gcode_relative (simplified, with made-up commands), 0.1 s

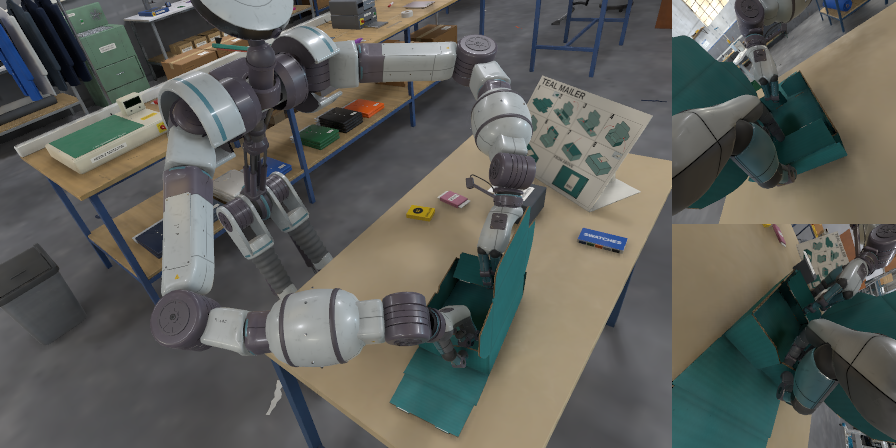R 772 -138 840, 42 7 -90, -14 99 1, 0, tips 24 47 132, 28 66 135, 9 56 79. L 713 83 876, 8 -5 -100, -26 96 -7, 32, tips 20 -22 153, 22 -95 155, 9 -56 79. Base. Camera 1048 -662 1673, -61 52 -60, 73 67 -17

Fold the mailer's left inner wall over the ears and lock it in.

T1 G91 G1 X0.0 Y0.0 Z0.0 A0.0 B0.0 C0.0 S0.1
T2 G91 G1 X0.1 Y-0.8 Z-2.1 A3.6 B0.8 C-0.1 S19.0
T2 M100 (index) -0.2 -2.7 1.6
